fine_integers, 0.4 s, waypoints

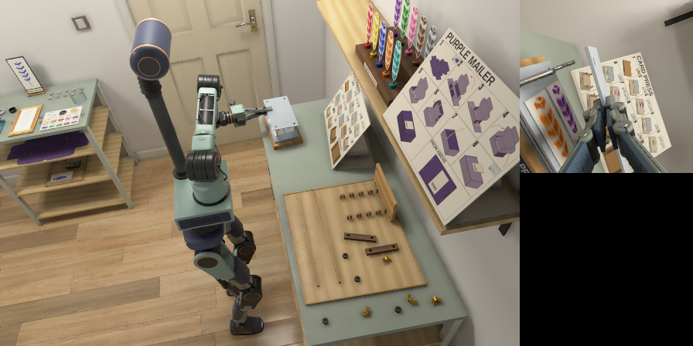R 330 528 138, 99 8 -6, 7 -8 99, 3. Base. Camera 222 -1045 1399, 0 68 -73, 98 -14 -12
32958,52764,13757,12786,12763,12982,290,0,0,0

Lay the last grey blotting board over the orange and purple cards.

32942,53340,11102,11603,12828,12729,31,2,-1,-1
